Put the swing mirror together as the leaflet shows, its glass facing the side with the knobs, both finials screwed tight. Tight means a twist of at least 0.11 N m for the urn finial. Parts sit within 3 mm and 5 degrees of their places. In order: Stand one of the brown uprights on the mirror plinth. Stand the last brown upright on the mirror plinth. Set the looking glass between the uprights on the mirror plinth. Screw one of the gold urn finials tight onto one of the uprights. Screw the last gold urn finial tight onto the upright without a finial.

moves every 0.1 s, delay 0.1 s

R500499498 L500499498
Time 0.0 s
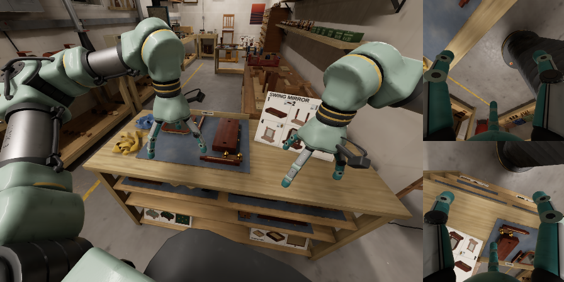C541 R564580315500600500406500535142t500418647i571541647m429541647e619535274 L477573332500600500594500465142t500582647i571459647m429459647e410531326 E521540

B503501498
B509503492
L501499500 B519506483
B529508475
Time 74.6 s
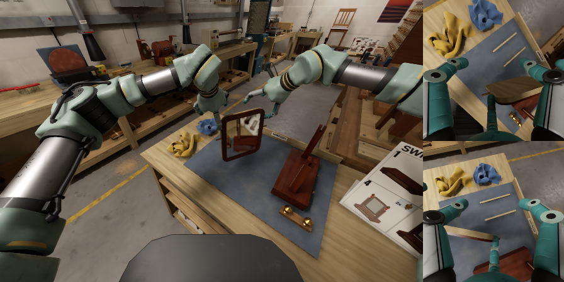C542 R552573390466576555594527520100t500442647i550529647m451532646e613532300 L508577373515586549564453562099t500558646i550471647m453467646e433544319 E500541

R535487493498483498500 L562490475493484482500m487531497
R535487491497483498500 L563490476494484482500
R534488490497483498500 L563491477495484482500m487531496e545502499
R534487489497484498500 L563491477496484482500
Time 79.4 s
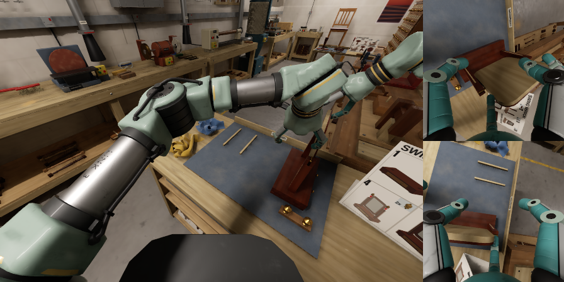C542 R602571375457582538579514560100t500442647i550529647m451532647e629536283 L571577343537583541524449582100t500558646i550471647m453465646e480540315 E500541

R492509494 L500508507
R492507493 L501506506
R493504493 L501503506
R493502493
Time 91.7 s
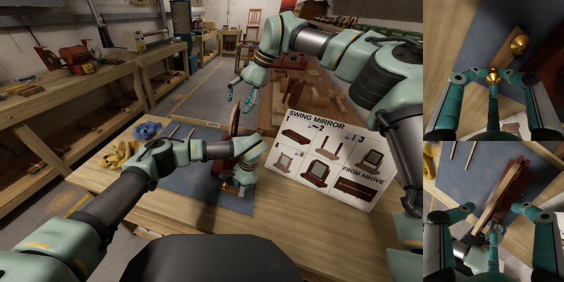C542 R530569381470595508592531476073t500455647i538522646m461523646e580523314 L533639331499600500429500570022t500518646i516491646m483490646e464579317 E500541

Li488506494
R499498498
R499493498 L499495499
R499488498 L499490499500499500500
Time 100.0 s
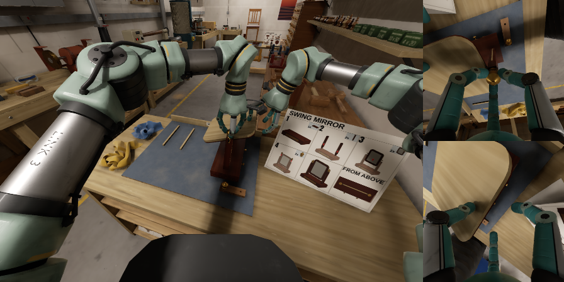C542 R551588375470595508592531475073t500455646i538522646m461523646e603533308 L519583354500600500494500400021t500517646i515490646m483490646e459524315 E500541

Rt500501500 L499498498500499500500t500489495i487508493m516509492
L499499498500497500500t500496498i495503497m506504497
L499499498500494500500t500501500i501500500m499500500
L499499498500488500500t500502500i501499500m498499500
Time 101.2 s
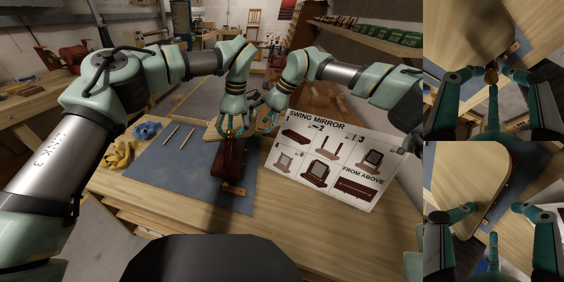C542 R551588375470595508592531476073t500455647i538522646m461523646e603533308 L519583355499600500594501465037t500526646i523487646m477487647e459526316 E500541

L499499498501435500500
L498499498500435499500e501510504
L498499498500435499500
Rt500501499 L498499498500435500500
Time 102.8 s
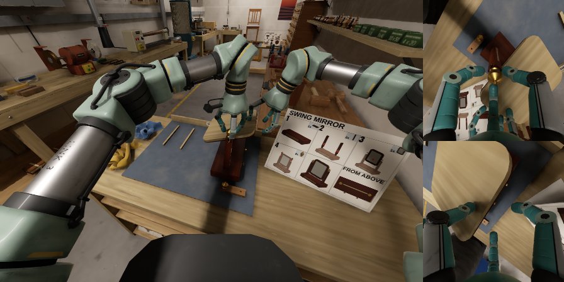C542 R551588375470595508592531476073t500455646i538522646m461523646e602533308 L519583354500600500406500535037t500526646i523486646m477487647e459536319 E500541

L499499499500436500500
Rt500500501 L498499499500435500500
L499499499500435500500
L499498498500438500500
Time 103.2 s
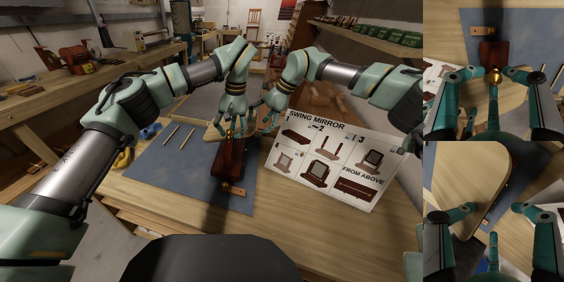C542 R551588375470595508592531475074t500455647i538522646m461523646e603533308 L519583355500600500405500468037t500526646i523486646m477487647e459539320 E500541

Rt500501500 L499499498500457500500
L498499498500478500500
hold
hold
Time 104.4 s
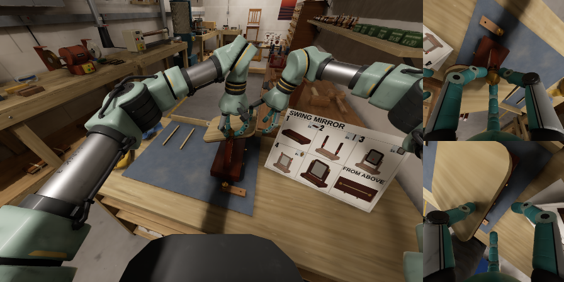C542 R551588375470595508592531475073t500455646i538522646m461523646e602533308 L519583354499600500426500433025t500519647i518489646m482489647e460541320 E500541

L499499498500560499500t500499499i499500500m502501499
Rt500500501 L499499498499565499500t500493497i493504497m510504496
L499499499500566499500t500486494i487508492m518508492
L499498499500565500500t500484492i483511489m522510488
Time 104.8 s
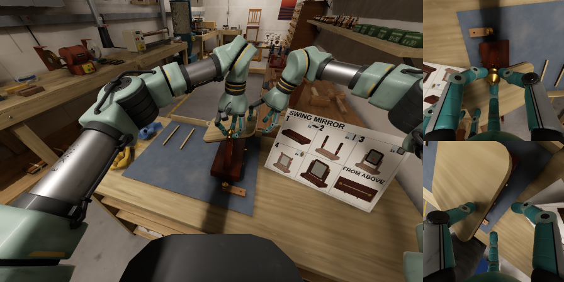C542 R551588375470595508592531476073t500455647i538522646m461523646e603533308 L519583354500600500400500496022t500517646i517490646m482491647e459538319 E500541

L499498498500566500500t500485493m521510489
L499498497500566500500
L499498497500566499500e502495499
L499498498500566499500
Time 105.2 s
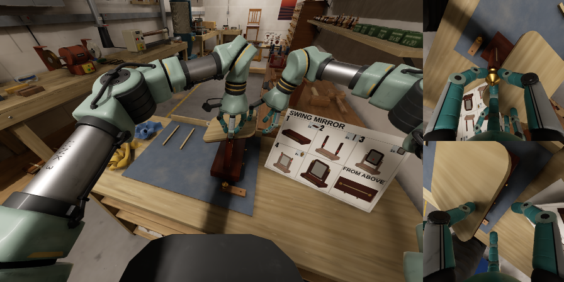C542 R551588375470595508592531476073t500455647i538522646m461523646e603533308 L519583354500600500434500575021t500517646i516490646m483491646e459534318 E500541

L499498498500566499500
L499498498500566500500
L499498498500565500500
L499498498500565500500
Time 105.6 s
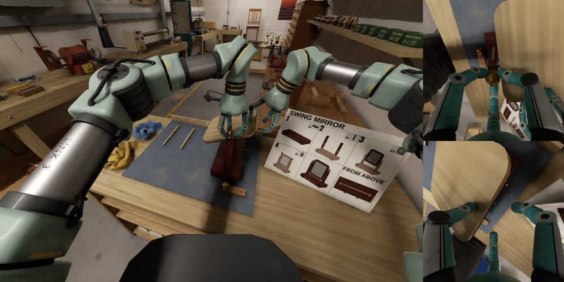C542 R551588375470595508592531476073t500455647i538522646m461523646e603533308 L519583354499600500507500600021t500517646i516490646m483491647e459531318 E500541

Rt500501499 L499498498500566499500
L499498498500566499500
L498498498500566499500
L498497498500566500500e504499499
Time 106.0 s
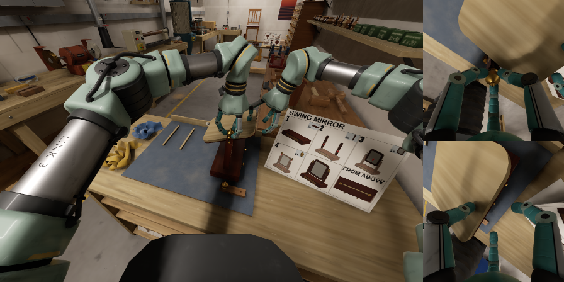C542 R551588375470595508592531476073t500455646i538522646m461523646e603533308 L519584354499600500576501565021t500517646i516490645m483491647e459529317 E500541

L498497498500566500500
L499497498500566499500i484511491m521509489
L499497498500566499500
L499498498500566499500
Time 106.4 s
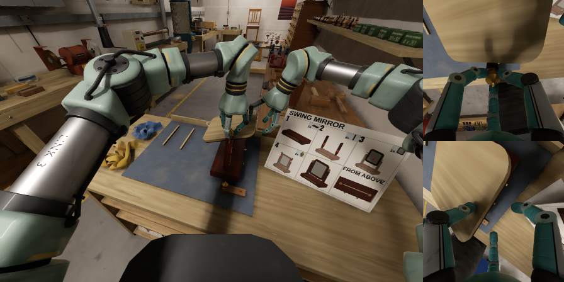C542 R551588375470595508592531476073t500455646i538522646m461523646e602533308 L519583354499600500600501491021t500517646i516490646m483491647e459527316 E500541

L498498498500566500500
L498497498500566500500
Rt500501500 L499497498500565500500
L499497499500565499500
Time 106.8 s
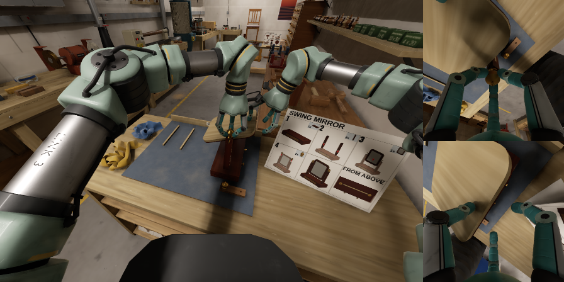C542 R551588375470595508592531475073t500455646i538522646m461523646e603533308 L519583354499600500563501423021t500517646i516490646m483491647e460525316 E500541

Rt500501501 L499498498500566499500
L498498498500563500500
L498497498500544500500
L499497499500522500500
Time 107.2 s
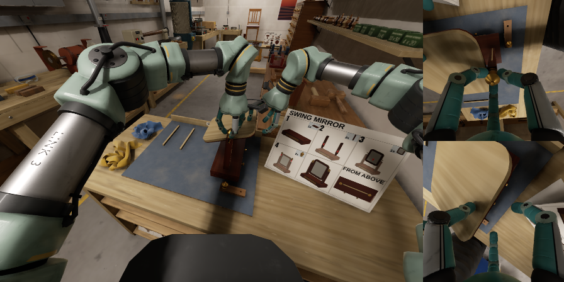C542 R551588375470595508592531475073t500456647i538522646m461523646e603533308 L519583354499600501496501400021t500517646i516490646m483491647e460524315 E500541

Lt500488494i486510492m518508491
Lt500490496i489509494m515506493
Rt500500499
hold
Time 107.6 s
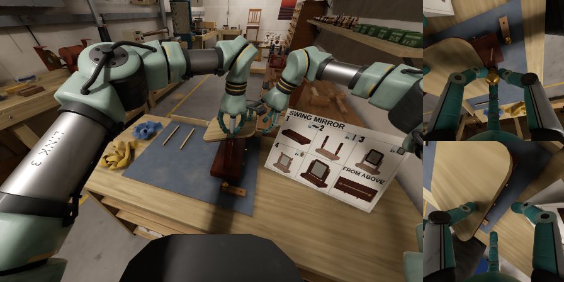C542 R551588375470595508592531475073t500455647i538522646m461523646e603533308 L519583354499600500491500400021t500517647i517491646m483490647e460524315 E500541

Lt500489495
hold
L499497497
hold
Rt500500501
hold
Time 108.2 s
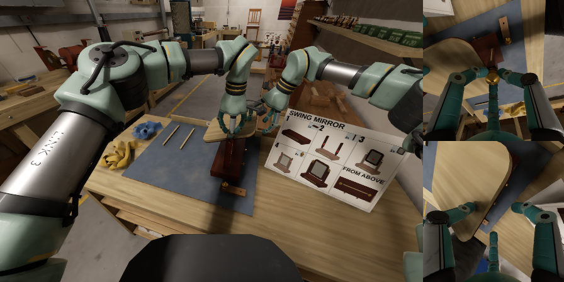C542 R551588375470595508592531475073t500455646i538522646m461523646e603533308 L519583354499600500491500400021t500517647i517491646m484490647e460524315 E500541

Li488508493m514507493
hold
Rt500501500 Lt500495498i494504497m507504497
L499497498500499500500t500501500i500500501m501500500
L499497498500496500500t500502500i501499500m499499500
L499498498500493500500t500502500i502499500m498499500
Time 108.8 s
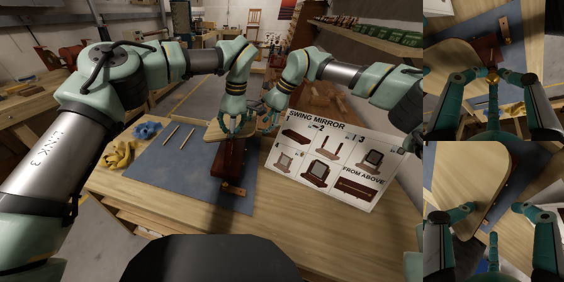C542 R551588375470595508592531476074t500455647i538522646m461523646e603533308 L519583354499600500491500400024t500518647i518490647m483490647e460524315 E500541

L499499498500481500500t500503499i503498499m497498499
Rt500501499 L499500499500462500500t500507500i505497500m495497500
L498500499500446500500i503498500m495498500e501509503
L498500499501437500500m497499500
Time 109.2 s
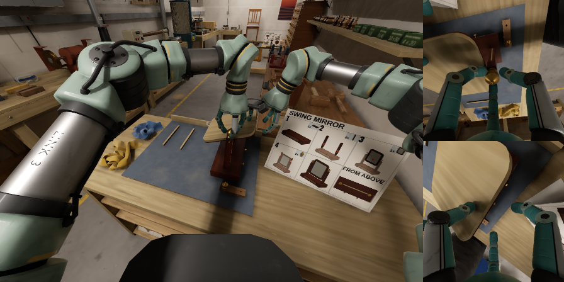C542 R551588375470595508592531476074t500455647i538522646m461523646e602533308 L519583354499600500521500402034t500524647i522488647m479487647e460524316 E500541

L498499498501435500500
L499499498501435500500i500499500
L499499498501435500500
Rt500501500 L499499498501435500500
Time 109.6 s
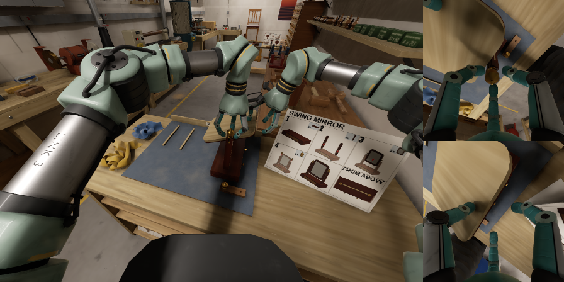C542 R551588375470595508592531476074t500455646i538522646m461523646e603533308 L519583354499600500578501437037t500526647i523487647m477486647e460526316 E500541

L498499498500434500500
L498499498500434500500
L498498499501434500500e502510503
L499498499501435500500
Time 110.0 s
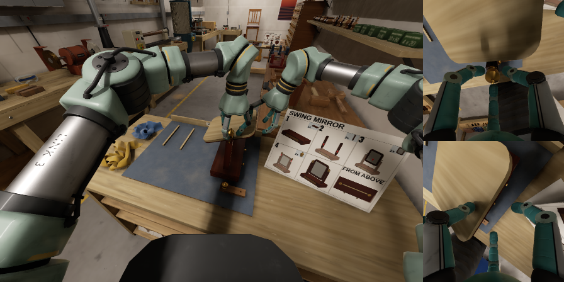C542 R551588375470595508592531475074t500455646i538522646m461523646e603533308 L519583354499600500598501521037t500526647i523487647m477486647e459528317 E500541

L499499498501435500500
L499499499500435500500
Rt500502501 L499499499500435500500
L499499498500434500500
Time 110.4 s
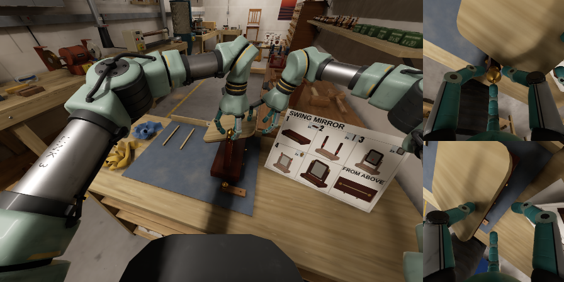C542 R551588375470595508592531476074t500455646i538522646m461523646e603533308 L519583354499600500563500578037t500526647i523487647m477486647e459530317 E500541

L498499498501434500500
Rt500501500 L498499498501435500500
L498499499501435500500
L499499498500435500500e503512502
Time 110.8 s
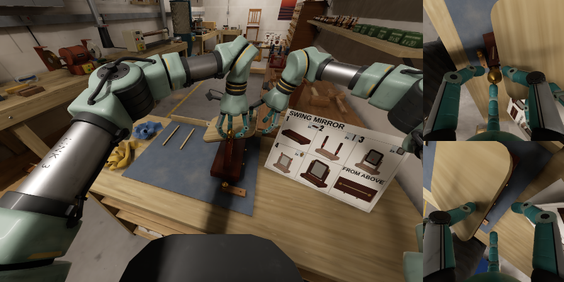C542 R551588375470595508592531476073t500456647i538522646m461523646e603533308 L519583354499600500479500598037t500526647i523487647m477486647e459532318 E500541

L499499499500434500500
Rt500500499 L499499498500434500500
L499499498500435500500
L499499498500435500500
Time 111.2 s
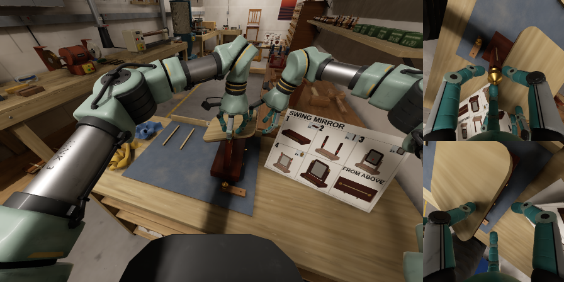C542 R551588375470595508592531475073t500455647i538522646m461523646e603533308 L519583354499600500416499554037t500526647i523487647m477486647e459535319 E500541

L499499498501435500500
L498498499501435500500
L499499498500435500500e505513502
L498499499500434500500
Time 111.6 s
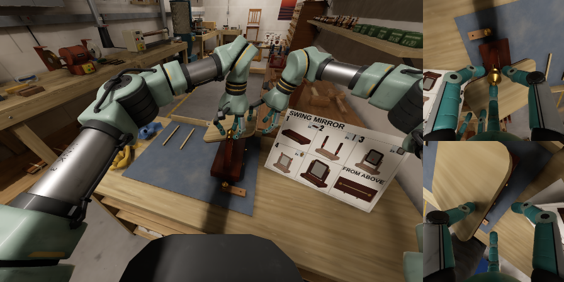C542 R551588375470595508592531476074t500455646i538522646m461523646e603533308 L519583354499600500402499478037t500526647i523487647m477486647e459538320 E500541

L499499498500446500500
L499499498500467500500
hold
Rt500501500
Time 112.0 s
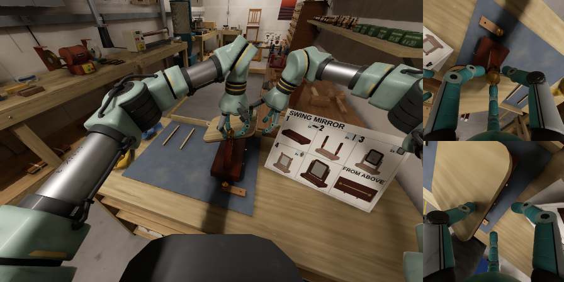C542 R551588375470595508592531476074t500455646i538522646m461523646e602533308 L519583354499600500430500428037t500526647i523487647m477486647e460541320 E500541

Rt500501501
hold
hold
hold
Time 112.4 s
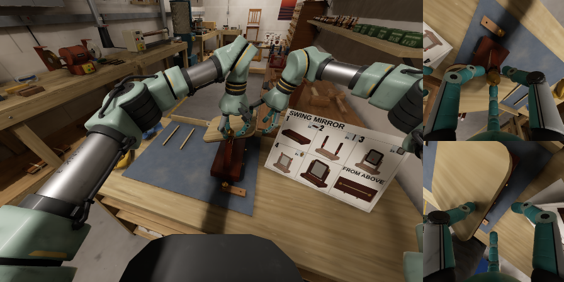C542 R551588375470595508592531476074t500455647i538522646m461523646e603533308 L519583354499600500431500428037t500526647i523487647m477486647e460541320 E500541

L498500499
hold
hold
Rt500501499 L499499499500501500500t500494500i496503500m505503500
L499499499500502500500
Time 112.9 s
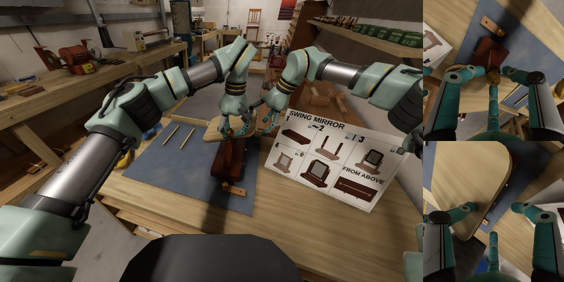C542 R551588375470595508592531476073t500455647i538522646m461523646e603533308 L519583354499600500431500428037t500526647i523487647m477487647e460541320 E500541

L499499499500504500500t500494500i496503500m505503500
L499498498500509500500t500494500i495503500m505503500
L499498498500526500500t500494500i495502500m505503500
L499498498500545500500t500496500i498501500m501500500
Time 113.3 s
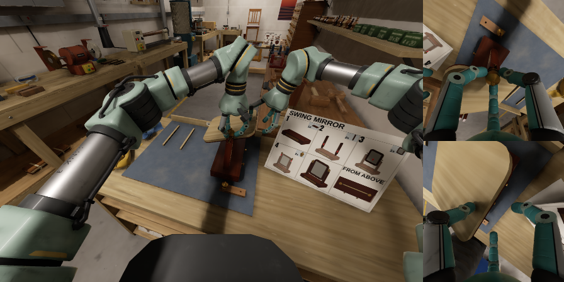C542 R551588375470595508592531476073t500455646i538522646m461523646e602533308 L519584354499600500427499431025t500519647i518490647m482489647e460541320 E500541

L499499498500559499500t500494497i493505496m509504496
L499499498500565499500t500489494i486510492m517509491
L499499498500566499500t500485491i481512488m522512487
L499498498500566499500i482511489m521511488e502495499
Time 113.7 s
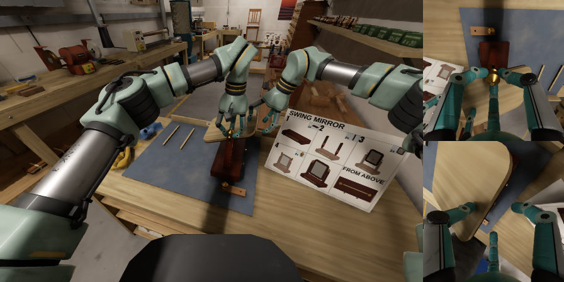C542 R551588375470595508592531476073t500455646i538522646m461523646e603533308 L519584354499600500401499486022t500517647i516490647m482490647e459538319 E500541

L499498498500566499500m521510488
L499498498500566499500
L499498498500566499500
L499497498500565499500
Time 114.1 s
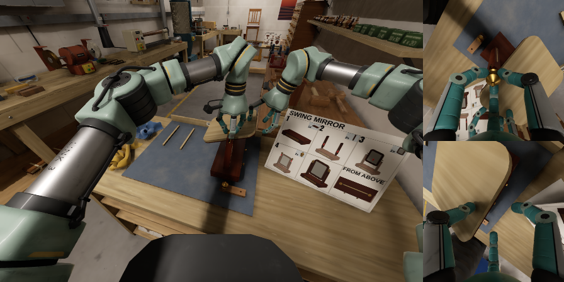C542 R551588375470595508592531476073t500455646i538522646m461523646e603533308 L519584354500600500421500561021t500517646i516491646m482491647e459535319 E500541

L499497498500565499500
Rt500500501 L499498498500565499500
L500498498500566499500
L499497498500566499500
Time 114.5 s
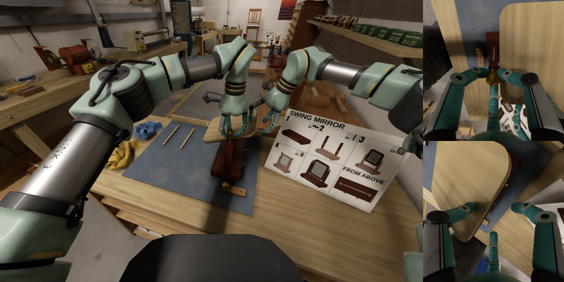C542 R551588375470595508592531476074t500455647i538522646m461523646e603533307 L519584354500600499497501600021t500517646i516491646m483491647e459531318 E500541

Rt500501500 L499497498501566499500
L499497498501566499500
L499497498500566499500
L499497497500565499500e504500500
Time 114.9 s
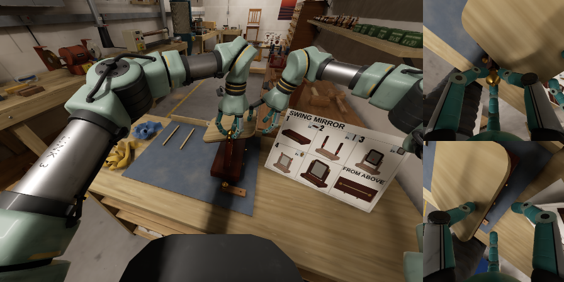C542 R551588375470595508592531476073t500455647i538522646m461523646e603533307 L519584354500600499569501572021t500517646i516491646m483491647e459529317 E500541

L499497498500565499500
L498498498500566499500
Rt500501499 L498497498500566500500
L498497498500566499500
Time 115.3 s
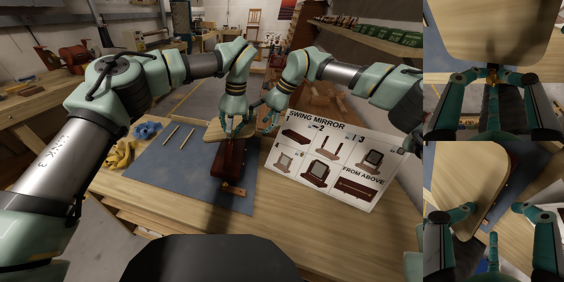C542 R551588375470595508592531476073t500455647i538522646m461523646e603533308 L519584354499600499600501501021t500517646i516491646m483491647e460528316 E500541

L499497498500565499500
L499497498500566499500
L499497498500566500500
L499497498500566500500
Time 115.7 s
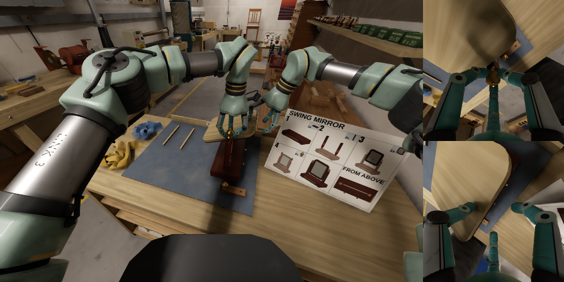C542 R551588375470595508592531476073t500455646i538522646m461523646e603533308 L519584354499600500578500437021t500517646i516491646m483491647e460526316 E500541

L499497498500565499500
L498498498499562499500
L498497498499544499500
L498497498500523500500
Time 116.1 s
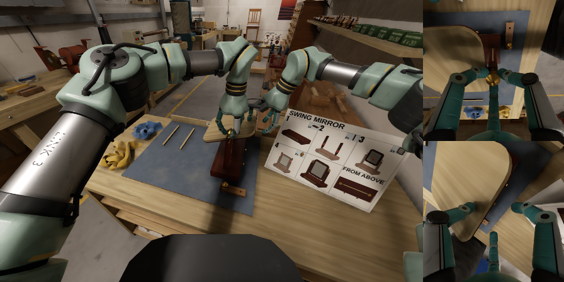C542 R551588375470595508592531475073t500455646i538522646m461523646e603533308 L519584354499600500511500401021t500517646i516491646m483491647e460525315 E500541

Lt500488494i486508492m519508490
Lt500490496i488507494m516506492
Rt500501500
Rt500501501
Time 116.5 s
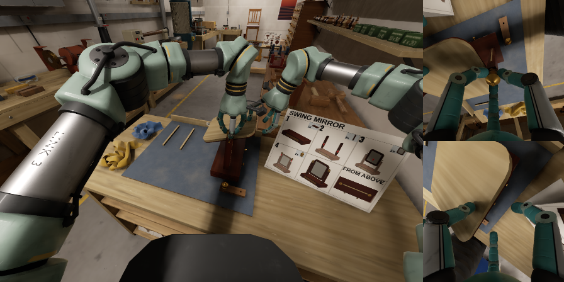C542 R551588375470595508592531475073t500455646i538522646m461523646e603533308 L519584354499600500491500400021t500517646i517491646m483490647e460524315 E500541

Lm515507492
hold
L499496498
hold
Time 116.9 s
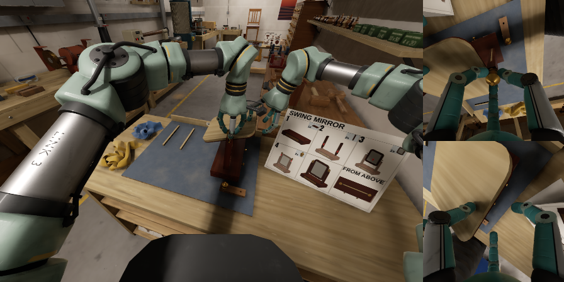C542 R551588375470595508592531475073t500456647i538522646m461523646e603533308 L519584354499600500491500400021t500517647i517491646m483490647e460524315 E500541

hold
Rt500500499
hold
hold
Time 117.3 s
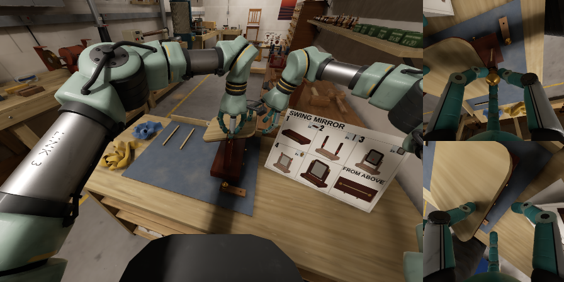C542 R551588375470595508592531475073t500455646i538522646m461523646e603533308 L519583354499600500491500400021t500517647i517491646m483490647e460524315 E500541

hold
L498498498500499500500t500495498i493503497m508504497
L498498498500497500500t500500499i499500500m501500500
Rt500500501 L498498498500494500500t500501500i501499500m499499500
L498498498500488500500t500503500i502499500m498499500
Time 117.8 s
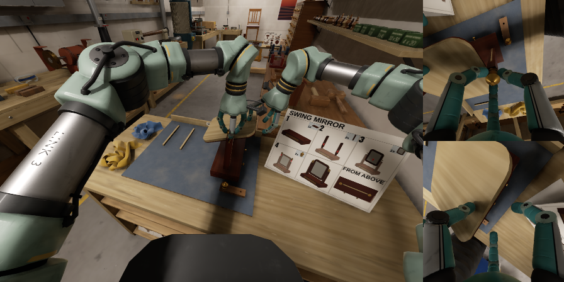C542 R551588375470595508592531475073t500455646i538522646m461523646e603533308 L519583354499600500492500400023t500518647i518491647m483489647e460524315 E500541

L499498498500472500500t500504500i503498499m497499499
L499499498500454500500t500508500i505497499m494497499e501508502
L499500498500442500500t500506500i504498500
L498500499501437500500i502498500m497499500
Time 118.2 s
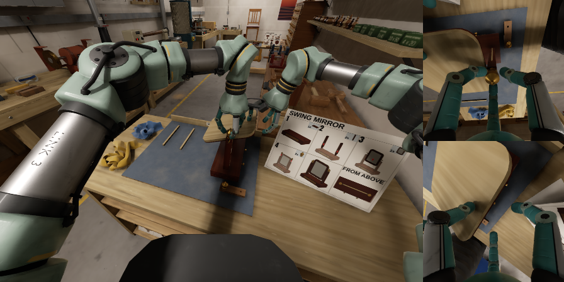C542 R551588375470595508592531476074t500454647i538522646m461523646e602533308 L519583354499600500530500405034t500524647i522488646m478487646e460525316 E500541

L498499499501436501500m500501500
Rt500501499 L499499498501435501500m501501500
L499499498500435500500
L499499498500436500500
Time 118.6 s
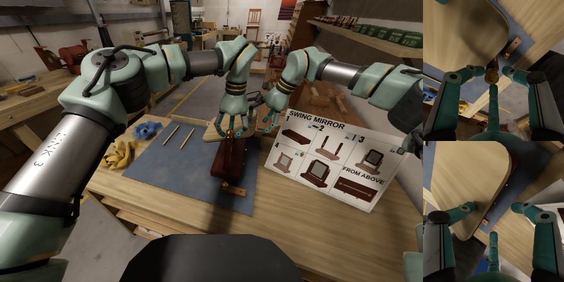C542 R551588375470595508592531476074t500454647i538522646m461523646e603533308 L519583354499600500588501453037t500526647i523487646m477487646e460526316 E500541

Rt500502500 L498499499500436500500
L498499498501436500500e502510504
L499499498501435500500
L499499498501435500500
